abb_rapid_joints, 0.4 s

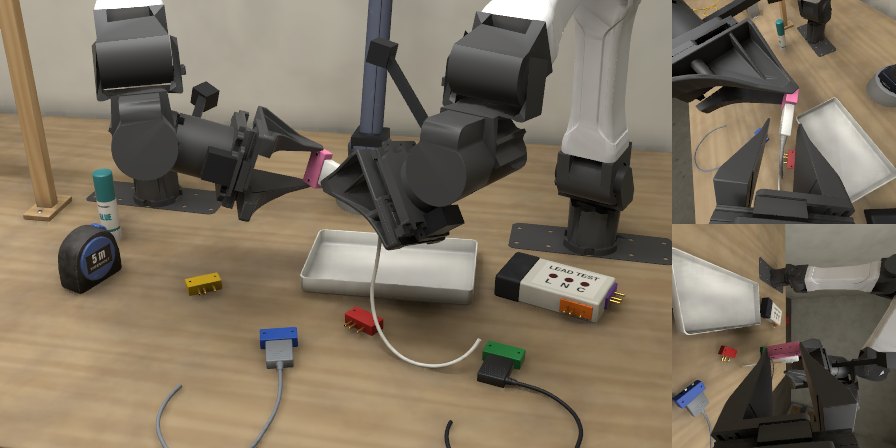R joints 28 16 99 52 22 10, 273 -3 174, -36 86 -36, -21 30 93, 39. L joints 20 7 110 56 38 78, 292 42 166, -20 -77 -61, -84 45 -30, 36. Camera 1087 266 554, -85 -25 -47, -27 96 -2
T_ROB_R: MoveAbsJ [28.1,16.1,98.8,52.0,21.6,10.0], vmax, fine, tool0;
T_ROB_R: g_MoveTo 39.1;
T_ROB_L: MoveAbsJ [20.5,6.8,109.7,55.7,38.2,77.9], vmax, fine, tool0;
T_ROB_L: g_MoveTo 36.0;

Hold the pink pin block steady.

T_ROB_R: MoveAbsJ [28.1,16.1,98.8,51.6,22.0,10.7], vmax, fine, tool0;
T_ROB_R: g_MoveTo 34.5;
T_ROB_L: MoveAbsJ [16.8,6.8,105.9,63.3,38.1,72.6], vmax, fine, tool0;
